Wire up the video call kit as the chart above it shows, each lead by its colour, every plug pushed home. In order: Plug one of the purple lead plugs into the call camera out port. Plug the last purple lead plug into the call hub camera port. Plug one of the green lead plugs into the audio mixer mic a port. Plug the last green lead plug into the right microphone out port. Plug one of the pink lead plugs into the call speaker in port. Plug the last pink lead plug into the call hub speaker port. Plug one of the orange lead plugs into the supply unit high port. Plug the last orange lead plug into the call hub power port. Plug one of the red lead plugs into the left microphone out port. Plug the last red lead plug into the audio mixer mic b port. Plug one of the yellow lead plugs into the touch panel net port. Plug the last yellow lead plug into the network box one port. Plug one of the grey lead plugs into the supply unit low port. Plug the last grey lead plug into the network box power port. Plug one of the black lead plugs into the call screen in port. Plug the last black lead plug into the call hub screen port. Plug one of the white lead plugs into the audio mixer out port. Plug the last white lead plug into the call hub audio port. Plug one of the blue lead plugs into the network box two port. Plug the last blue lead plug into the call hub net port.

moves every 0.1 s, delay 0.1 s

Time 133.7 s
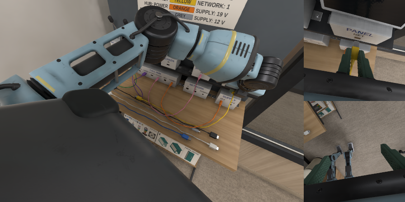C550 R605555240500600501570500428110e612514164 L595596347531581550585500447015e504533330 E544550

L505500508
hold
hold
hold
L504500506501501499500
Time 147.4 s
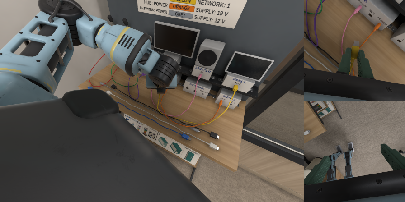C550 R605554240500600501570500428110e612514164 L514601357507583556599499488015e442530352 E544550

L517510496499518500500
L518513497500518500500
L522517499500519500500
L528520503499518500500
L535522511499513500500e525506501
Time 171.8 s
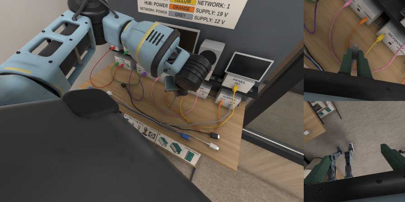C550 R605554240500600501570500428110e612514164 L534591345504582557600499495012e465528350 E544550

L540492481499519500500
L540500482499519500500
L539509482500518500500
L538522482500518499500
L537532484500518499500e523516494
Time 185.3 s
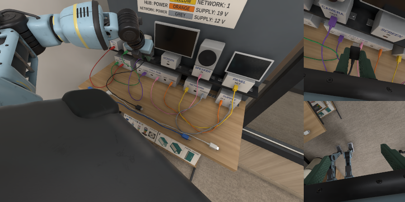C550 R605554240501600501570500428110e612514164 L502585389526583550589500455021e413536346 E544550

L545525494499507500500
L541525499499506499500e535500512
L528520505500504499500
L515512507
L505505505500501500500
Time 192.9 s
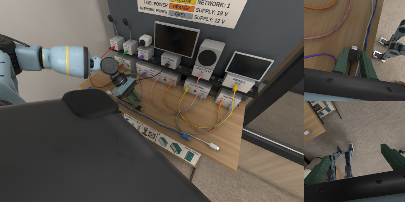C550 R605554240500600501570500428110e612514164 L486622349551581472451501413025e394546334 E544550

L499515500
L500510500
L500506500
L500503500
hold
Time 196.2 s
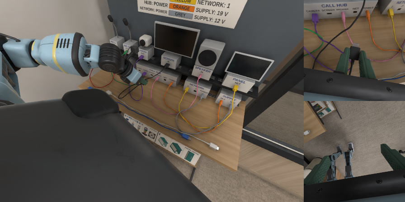C550 R605554240501600501570500428110e612514164 L494600369545579541566501425021e396544336 E544550

L504522518500482500500e524502518
L504526525501483500500
L504524536501488500500
L503524543500494500500
L503522545
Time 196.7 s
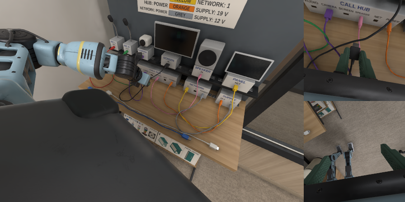C550 R605554240501600501570500428110e612514164 L497613383532579552584501446021e408546343 E544550

L503520542
L502515531
L502509518
L500505508
L500502503
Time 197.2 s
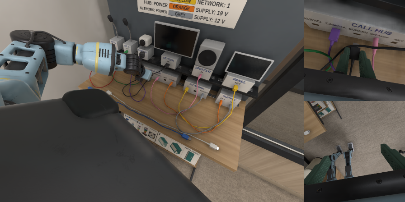C550 R605554240500600501570500428110e612514164 L499621399532579552585501447021e414548346 E544550

hold
hold
L502499505499500500500
L504498509499500499500
L504498509e506496503
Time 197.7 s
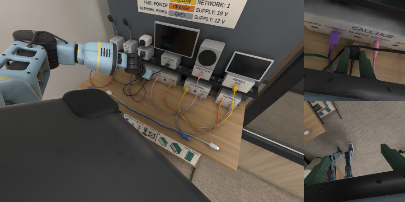C550 R605554240500600501570500428110e612514164 L500620401533579552585500447021e415548347 E544550

L504499507
L505500507
L504501508
L502500506
hold
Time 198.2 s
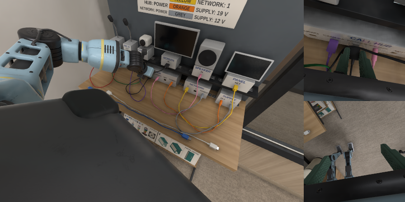C550 R605554240500600501570500428110e612514164 L502620404533579551585500447021e418547348 E544550

hold
L503501507501499499500
L505501510502499499500
L507501512503500499500
L507501513
L506501511502500498500
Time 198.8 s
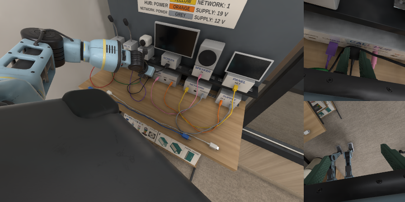C549 R605554240501600501570500428110e612514164 L503620406532579552585500447021e420548349 E544550

hold
L506501511
hold
L505501510
L502501505502500499500
L499501499500500500500
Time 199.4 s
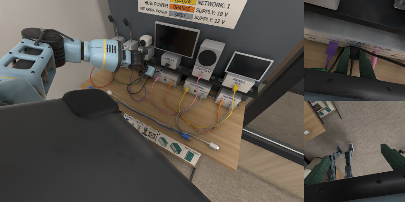C549 R605554240501600501570500428110e612514164 L502620405532579552585500447021e420548349 E544550

L499501498
L499501498
hold
hold
L499501498499500500510
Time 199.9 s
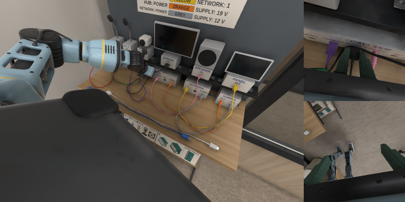C550 R605554240500600501570500428110e612514163 L502620405533579552585500447021e419548348 E544550

L499501498499500500507
hold
hold
L499499500
L497494494
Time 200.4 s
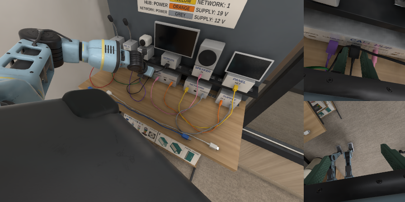C550 R605554240500600501570500428110e612514163 L502620404533579552585499447028e418548348 E544550

L495489486
L494483471
L494480458
L494479452500499500500
L494478454500497500500
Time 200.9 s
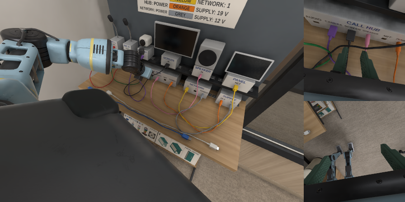C550 R605554240500600501570500428110e612514164 L498611388532579552585499448028e408546344 E544550

L487474465500491501500
L479471477500485501500
L475473488499482500500
L474479495499481500497
L474485499499481501500
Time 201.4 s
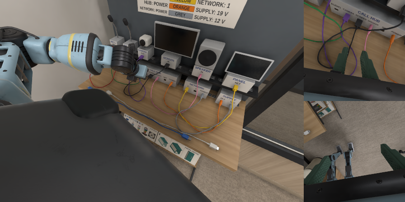C550 R605554240500600501570500428110e612514164 L487598376518580558596499471025e401544340 E544550

L474491501499481501500
L474496501500481500500
L474501500500482500500
L474505500499482500500
L474508501499481500500
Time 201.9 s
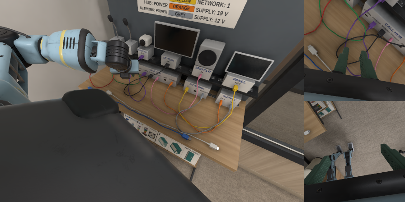C550 R605554240500600501570500428110e612514164 L472597377496581559600499508025e398544338 E544550

L474510501500481501500
L474511500500481501500
L474513500499482500500
L474514500499482500500
L474515500499481500500
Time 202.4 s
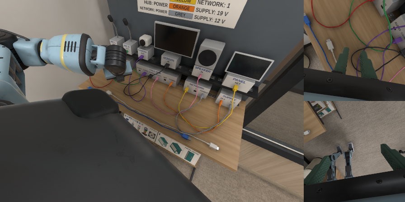C550 R605554240500600501570500428110e612514164 L459603377478581554592500539025e397545336 E544550

L475515500500481500500
L474516501500482500500
L474517501499482500500
L475519500499482499500
L478521500500484500500
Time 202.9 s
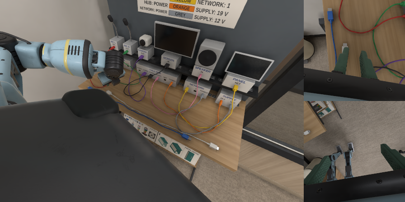C550 R605554240500600501570500428110e612514163 L444613378460582541571500570025e396545335 E544550

L485519500500489500500
L492515500500494500500
L497508500
hold
hold
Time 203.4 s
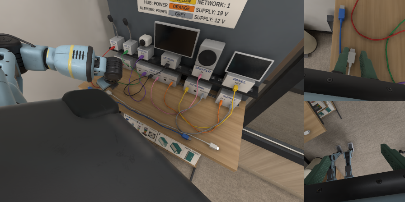C550 R605554240500600501570500428110e612514163 L441618378457582538565500576025e396546336 E544550

L503508497500499500497
L505515494500498499500
L504517495
L501514498
L500511500
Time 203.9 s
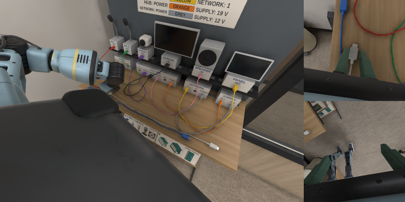C550 R605554240500600501570500428110e612514163 L442624376457582537564499577022e399548337 E544550

L500508500
hold
hold
L500500500500500500478
hold
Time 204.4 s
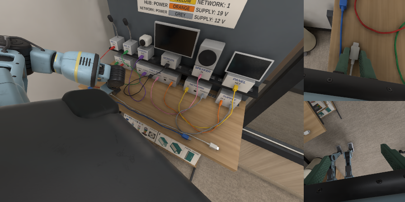C550 R605554240500600501570500428110e612514164 L442627376457582537564499577018e399548338 E544550

hold
hold
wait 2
L499490502
L496479506500501500500
L487472517500504500500
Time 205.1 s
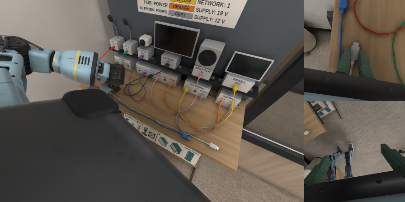C550 R605554240500600501570500428110e612514163 L442622377457582537565499576017e398547337 E544550

L478470529500506500500
L472470536500507500500
L470472539500508500500
L470474540500509500500
L471474539500509501500
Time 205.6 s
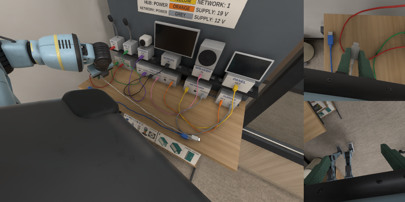C550 R605554240500600501570500428110e612514163 L428607396463582542574499567017e388543329 E544550

L471474538500511501500
L471473537501512500500e490500491
L473470532501515500500
L478470526500517500500
L487473517500519500500
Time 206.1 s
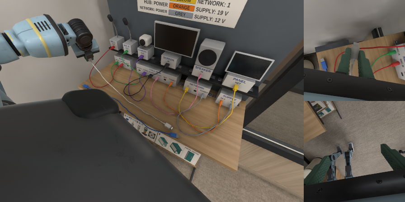C550 R605553240500600501570500428110e612514163 L413590415475582551590500544017e384542324 E544550

L497478510501519500500
L507484505501519500500
L515489502500519500500
L521494501500519500500
L525498502500519500500
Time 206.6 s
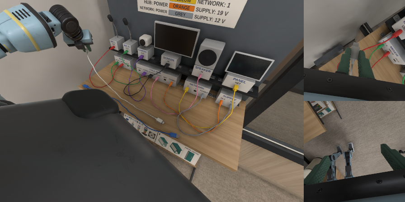C550 R605554240500600501570500428110e612514163 L418583417493582557599500513017e381541321 E544550

L528502503500519500500
L530504503500519500500
L529505501500519500500
L525506498499519499500
L517507492499519499500e497504498
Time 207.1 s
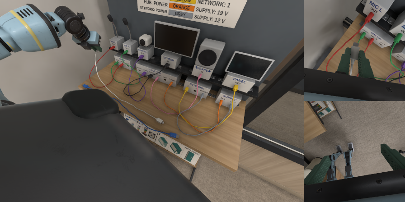C550 R605554240500600501570500428110e612514163 L434586417515582555597500474017e383541323 E544550

L509510487499519500500
L505523486500517500500
L504540487499515500500
L508549494499511500500
L513550501500507500500
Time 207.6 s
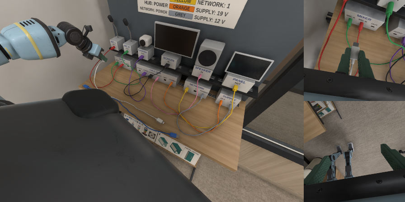C550 R605554240500600501570500428110e612514164 L438604412529583549586500449017e381542321 E544550

L526542510500504500500
L536531519500502500500
L540524523
L536520523
L526515518
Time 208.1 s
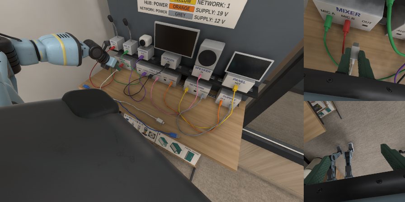C550 R605554240500600501570500428110e612514163 L454619421530583548585500447017e396546336 E544550

L516509512
L506504505
L502501501
hold
hold
L502498505
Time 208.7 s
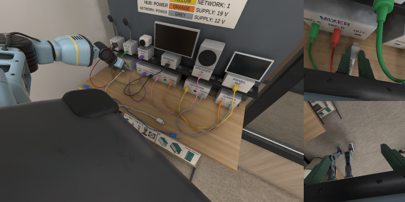C550 R605554240500600501570500428110e612514164 L459621424530582548585500447017e401547339 E544550

L504497509501500500500
L506497509
L505499507
L504500507
L504501507
